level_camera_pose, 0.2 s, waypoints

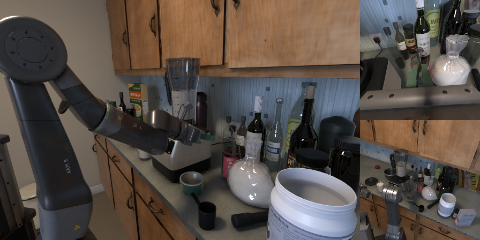R 108 250 675, 82 39 41, 44 1 -90, 8. Camera 450, -1 25 97, 100 3 0
R527562419582539541544501410008

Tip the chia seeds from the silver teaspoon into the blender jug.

R527562419582539541544501410000
